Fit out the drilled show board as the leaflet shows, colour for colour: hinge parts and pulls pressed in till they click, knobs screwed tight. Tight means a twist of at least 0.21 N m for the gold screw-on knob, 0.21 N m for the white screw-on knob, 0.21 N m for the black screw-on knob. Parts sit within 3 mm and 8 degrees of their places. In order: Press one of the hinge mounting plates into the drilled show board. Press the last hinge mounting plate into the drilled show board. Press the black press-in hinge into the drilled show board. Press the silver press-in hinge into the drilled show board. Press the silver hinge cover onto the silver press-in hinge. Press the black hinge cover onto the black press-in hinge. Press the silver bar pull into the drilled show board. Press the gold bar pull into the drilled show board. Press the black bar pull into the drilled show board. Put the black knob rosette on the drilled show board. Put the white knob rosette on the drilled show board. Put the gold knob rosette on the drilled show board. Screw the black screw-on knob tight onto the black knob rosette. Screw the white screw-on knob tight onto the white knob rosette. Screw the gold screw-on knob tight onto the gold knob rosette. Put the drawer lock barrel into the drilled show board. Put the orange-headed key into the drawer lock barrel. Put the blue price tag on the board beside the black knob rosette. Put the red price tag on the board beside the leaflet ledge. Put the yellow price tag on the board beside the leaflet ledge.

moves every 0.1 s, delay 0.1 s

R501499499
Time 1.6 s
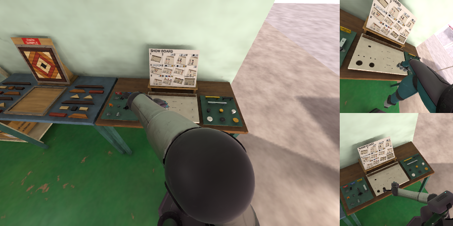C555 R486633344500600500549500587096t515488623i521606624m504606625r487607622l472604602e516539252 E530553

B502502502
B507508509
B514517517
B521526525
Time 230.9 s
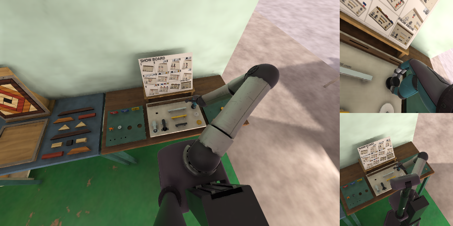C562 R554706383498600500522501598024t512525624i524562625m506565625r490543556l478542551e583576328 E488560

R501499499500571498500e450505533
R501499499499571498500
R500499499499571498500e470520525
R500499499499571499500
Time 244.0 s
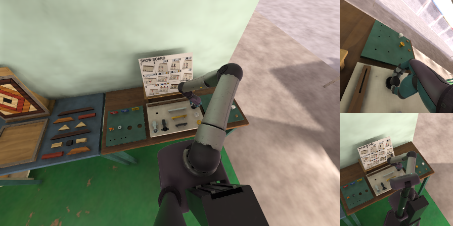C562 R556706383500600501595500468023t509526624i524562625m507567625r490540560l479540554e568592343 E488560

R500499496499539500500t514531489i497488496m498483493r500501497l500500498
R498499495499524500500l500501498
Rt517531489m498482492
hold
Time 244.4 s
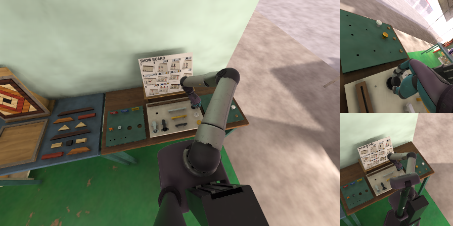C562 R556706383501600500575500434021t506527623i524559624m506567625r490541557l479541552e569596343 E488560

Rt519531488r500501499l500501499
hold
Rt520531488
R498499496500497501500t511516496i498495498m500491497
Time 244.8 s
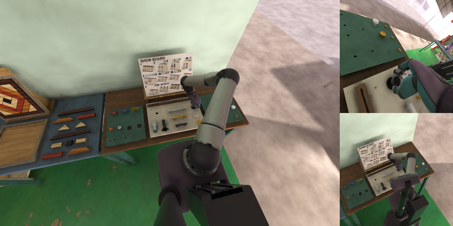C562 R556706383501600500574500433021t507527623i524560625m505567625r490542556l478542551e569597343 E488560

R498499496500490501500t499500500i500499500m500499500r500499501l500499501
R498498496500487501500t499498500i500502500m500502500
R498497496499490500500t499496500i500504500m500504500
R499490497499494500500t501491500i501512500m500510500r500500502l500500501
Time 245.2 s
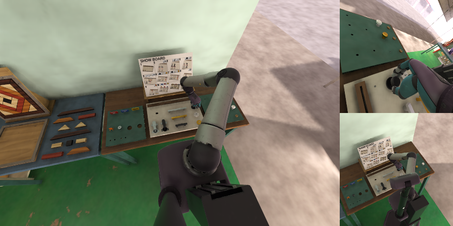C562 R556705383500600501580500440026t507525624i525563625m506569626r490541557l478541552e569595343 E488560

R501479499t505486500i501519500m500513500r500499502l500500502
R507474500500493500500t506489501i498518500m500509500r500500505l501498505
R516478499500483500500t506495501i498509500r500500504l500499504
R527486499500471500500i498501500r500500503l500500502
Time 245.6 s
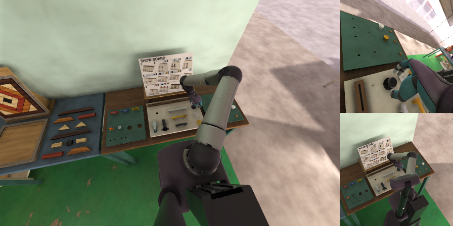C562 R557700382500600500584500445054t512512624i525582625m506581626r491540561l478540555e571589341 E488560

R538493498500460500500i500498500m501499499r500500502l500500502
R545496498500453500500t501501500r500500502
R549498498500449500500
R549498498500448500500r500500502l500500502
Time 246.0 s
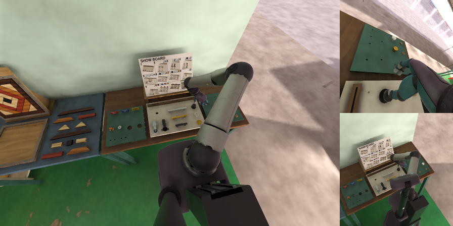C562 R569697383500600500599500485053t514513625i524581625m506580625r491540564l478540558e578580334 E488560

R550499498500447500500r500500502e532477464
R550499498501447500500l501500501e534480461
R550499498501447500500e535484458
R549499498501447500500e535488457
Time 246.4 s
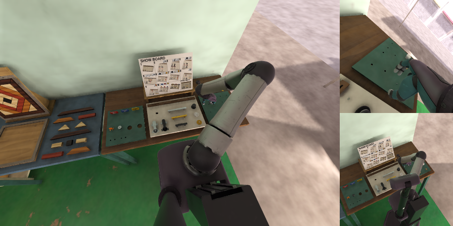C562 R585697383500600500591500542052t515513625i524581625m507580625r491540566l479540559e588573322 E488560

R550499497500447500500e536493455
R550499496500447500500
R551499496500447500500
R551499496501447500500
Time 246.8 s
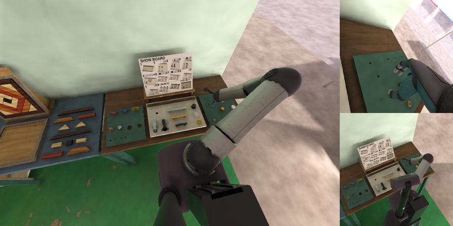C562 R601697384500600500552500585052t515513625i524581625m507580625r491540566l479540559e598572309 E488560

R551499497501447500500
R552500496501447500500
R553499496501447500500
R551500496500447500500e522545493
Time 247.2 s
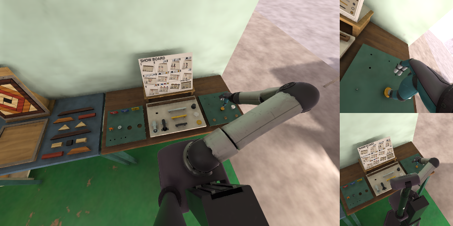C562 R616697384500600500496500600052t515513625i524581625m507580625r491540566l479540559e609580300 E488560

R547500496500447500500e515551506
R543505496500454500500
R539511497500465500500
R533517496500479500500
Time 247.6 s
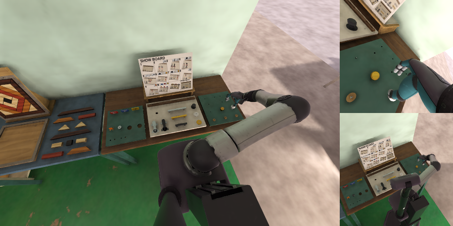C562 R631698383500600500444500583052t515513625i524581625m507580625r491540566l479540559e612597302 E488560

R524519497500489500500
R515517497
hold
hold
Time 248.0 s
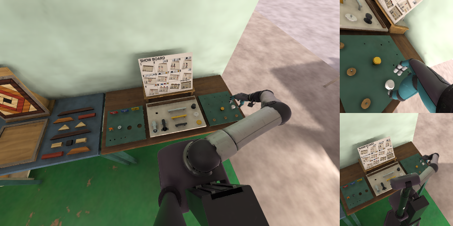C562 R639704383500600500433500574052t515513625i524581625m507580625r491540566l479540559e612608306 E488560

R500501499500500500500
hold
hold
hold
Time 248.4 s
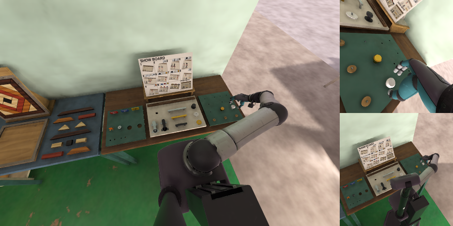C562 R640705383500600500433500574052t515513625i524581625m507580625r491540566l479540559e612609306 E488560

R500505499t500505500i500495501m500496501
R500511499i500495501
R500515499t500505500i500495500m500495500
R499515499t500505500i500493500m500494500
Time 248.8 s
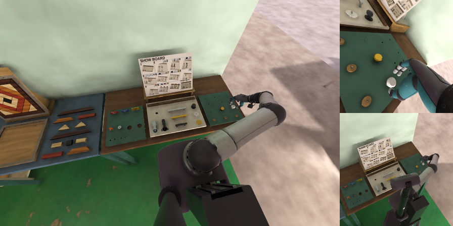C562 R640708383500600500433500574044t515517625i524576626m507576626r491540566l479540559e612612307 E488560

R500511499t500504500i500493500m500494500
R499507498t500504500i500494500m500495500
Rt500505500i500493500m500494500
Rt500505500i500493500m500494500
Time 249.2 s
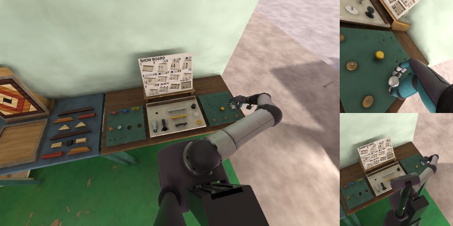C562 R640711383500600500433500574032t515522625i524568626m507569625r491540566l479540559e612614307 E488560

Rt500505500i500493500m500495500
Rt500501500i500498500m500494500
Rt501507498i499495498m500497498
Rt501514496i499493497m499495497r499500497l500500498
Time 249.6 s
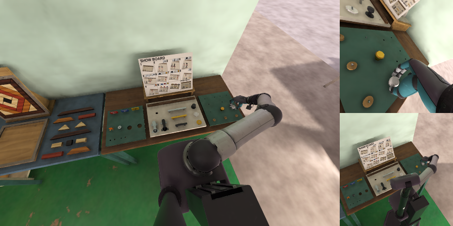C562 R640711383500600500433500574027t515523625i524564626m507565626r491540566l479540559e612614307 E488560

Rt502520495i498490497m499493497
Rl500500497
Rm500493497r500500497
Rm500492497l501501498
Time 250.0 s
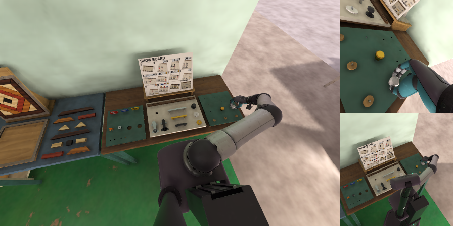C562 R640711383500600500433500574024t515526624i524564626m506565625r490540562l479540556e612614307 E488560

R499498499r500500497l501501498
R499494499
R499484499t501517495r500501497l500500498
R498472499
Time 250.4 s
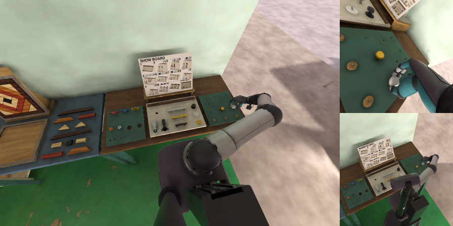C562 R640709383500600500433500574024t515525624i524564626m506565625r490540560l479541554e612613307 E488560

R493463498r500501497l500500498
R487461496500499500500
R480466494500494500500
R476474493500486501500r500501499l500501499
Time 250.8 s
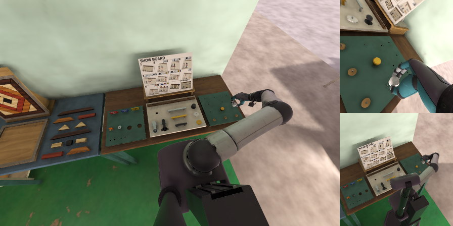C562 R637698382500600500432500573024t515525624i524564626m506565625r490541557l479541552e612601304 E488560

R473482493500473501500
R470489493500462500500
R463493491500454500500r500501499
R455497489499450500500
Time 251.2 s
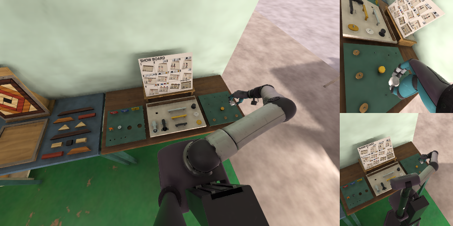C562 R628694380500600501411500545024t515525624i524564626m506565625r490542556l478542551e610599307 E488560

R449498487499448500500
R446498487499447500500
R444498486499447501500
R444499486499447501500
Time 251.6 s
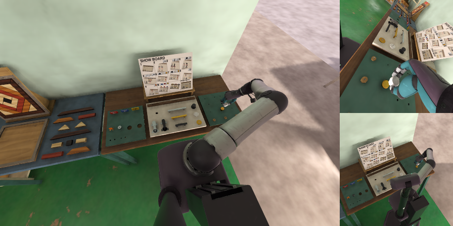C562 R611694376501600500401501489024t515525624i524564626m506565625r490542556l478542551e605597315 E488560

R444499486500447501500
R444499486500447500500
R444499486500447500500
R444499486499447500500
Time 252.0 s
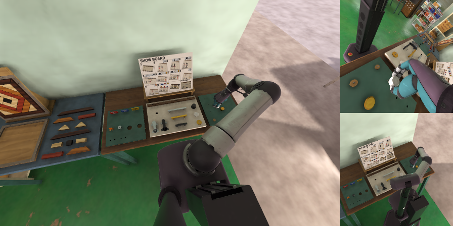C562 R594694372500600501424501435024t515525624i524564626m506565625r490542556l478542551e597591322 E488560

R445499486499448500500
R446499487499448500500
R451500488500450500500
R455503489500454500500
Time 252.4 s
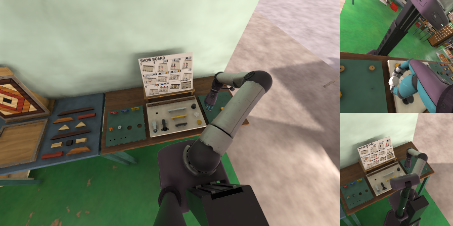C562 R577694368500600500471500404024t515525624i524564626m506565625r490542556l478542551e587585329 E488560

R456509489500467500500
R456515489
R462518490
R471517492
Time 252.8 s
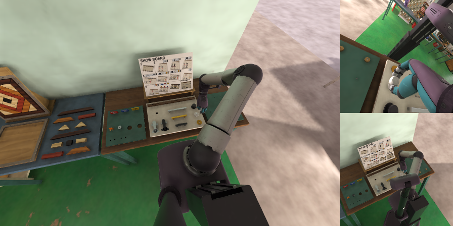C562 R564698365500600500500500400024t515525624i524564626m506565625r490542556l478542551e580584334 E488560

R483511495e497509506
hold
hold
hold
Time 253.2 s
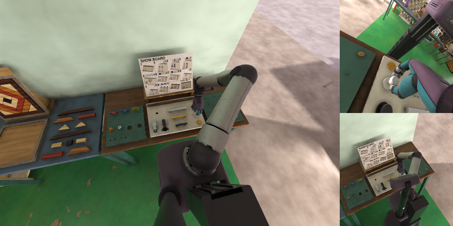C562 R559701364500600500500500400024t515525624i524564626m506565625r490542556l478542551e579586336 E488560

hold
R499501499500500499500
R499503499499499499500
R499504498
hold
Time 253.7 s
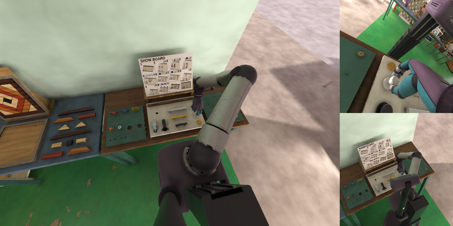C562 R559702364501600500500500400024t515525624i524564626m506565625r490542556l478542551e578587336 E488560

R500503499500500499500
R500503499
R500504499
R499504499
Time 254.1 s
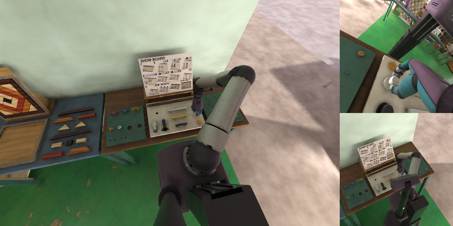C562 R559703364502600499500499400024t515525624i524564626m506565625r490542556l478542551e578587337 E488560

R499505499
R499505499
hold
R500501499
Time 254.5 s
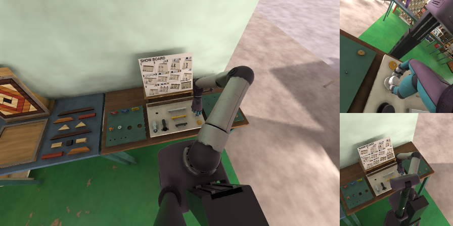C562 R559705364502600499500499400024t515525624i524564626m506565625r490542556l478542551e578589337 E488560

hold
hold
R500500499500513500500t501515497m500493498
R499500499500528500500t500514497i499491497m500494498
R499500499500546500500t501513497
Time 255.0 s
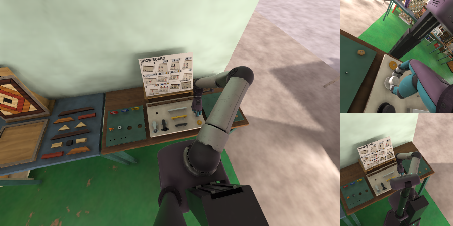C562 R559705364502600499494499400025t514525624i524564626m506565625r490542556l478542551e579589337 E488560

R499500499501558500500t501513497m500495498
R499500499501566501500i498493498
R499500499500570501500
R499500500500572501500t502512497
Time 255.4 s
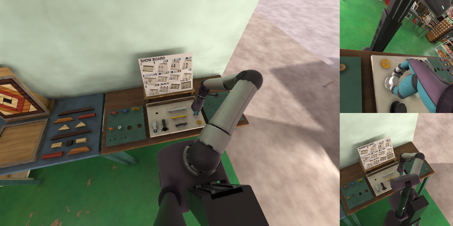C562 R559705363501600499437500422025t514525624i524564625m506565625r490542556l478542551e590589329 E488560

R499500500500572501500i499493498
R499500500500572501500
R500500500500572501500m500496499
R500500500500572501500
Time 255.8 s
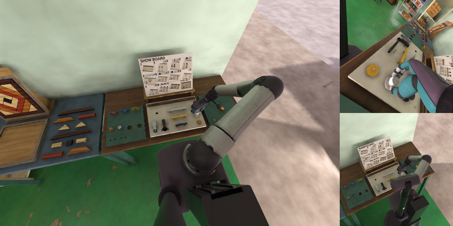C562 R558705364500600498401500490025t514524624i524563625m506565625r490542556l478542551e600584316 E488560

R500500500500572500500
R500500500501572500500
R500500500501572500500
R501500499500572500500
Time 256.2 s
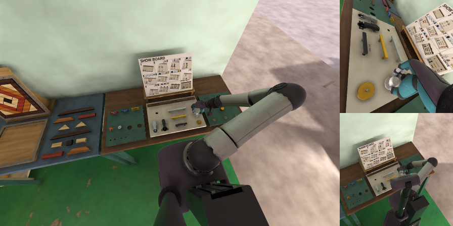C562 R558705365499600499423499564025t514523624i524563625m507564625r490542556l478542551e608583303 E488560

R501500499500571500500e527539470
R501500499500571500500
R501500499500571499500e516561497
R501500498500572499500
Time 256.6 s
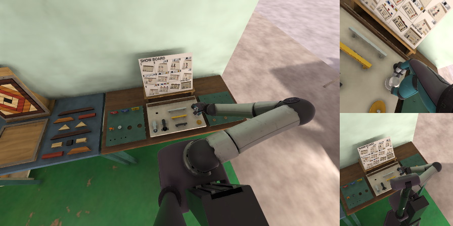C562 R558705365498600500491500600025t514523624i524563625m506564625r490542556l478542551e615596297 E488560

R501499498500572499500e494564530
R500499498500572499500
R500500498500571499500e477558544
R500500498500571498500
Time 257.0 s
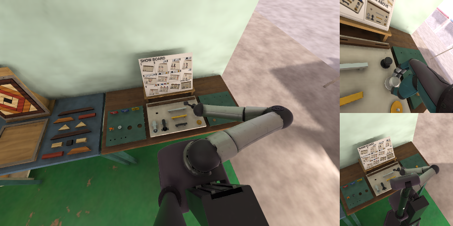C562 R559705365498600501565500576025t514524624i524563625m507565625r490542556l478542551e613615306 E488560

R499500497499571498500e468539545
R499500497499572498500t504513498i499495499e464511549
R499500498499572499500e464485548
R499500498499571499500
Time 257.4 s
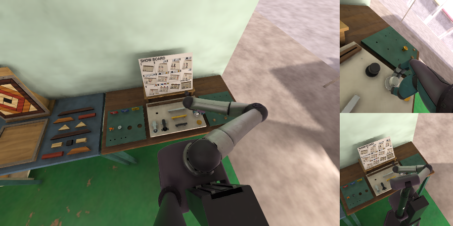C562 R560705364500600502600500507025t515524624i524563626m507565625r490542556l478542551e603621321 E488560

R499499499500572499500
R499500499500572499500
R499500499500572500500e482469520
R499500499499572500500e487462516
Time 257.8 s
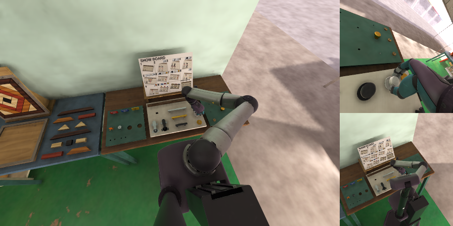C562 R560704364501600501575500434025t515524624i524563626m507565625r490542556l478542551e597621326 E488560

R499499500500572500500
R499499500500573500500
R499500500500571501500
R499500500500564501500e524515473
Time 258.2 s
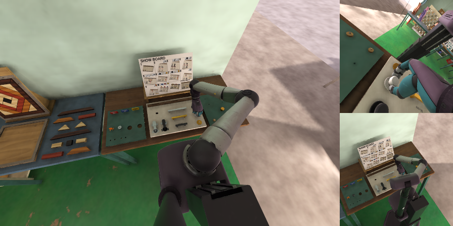C562 R559705363502600500507499400025t515524625i524563626m506564625r490542556l478542551e599615325 E488560

R500500500500553501500
R500500500500535500500
R500500500500519500500t501513497i499494498
hold
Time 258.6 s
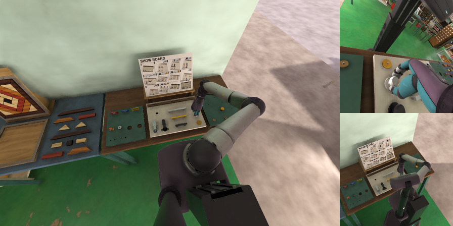C562 R559705363501600498454499411025t515524625i524563626m506565625r490542556l478542551e604619319 E488560

hold
hold
hold
hold
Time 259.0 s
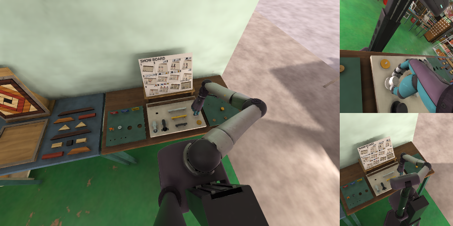C562 R559705364501600498451499413025t514525624i524564626m507565625r490542556l478542551e604619318 E488560

Rt503513497
hold
R499500500
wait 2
R499500499501487500500t501506499i499496499m500497499
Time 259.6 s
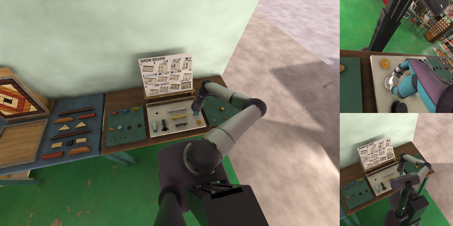C562 R559705364501600498451499413025t515525624i524564626m507566625r490542556l478542551e604619319 E488560

R500500499501473500500t499500500i500499500m500499500
R500500499500455500500t499498500i500502500m500502500
R500500500500442500500t499496500i500504500m500505500e476490527
R500500500500434500500t499496500i500504500
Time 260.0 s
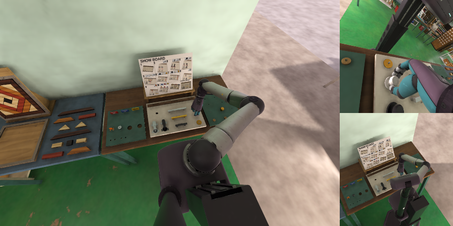C562 R559706364501600500480500402028t515523624i524566626m506567626r490542556l478542551e599617325 E488560

R500499500500430500500
R501498499500429499500t500501500i500504500m500502500r500499502l500499501
R500498499500429499500r500499504e486478512
R499499500499429499500t501502500l501498505
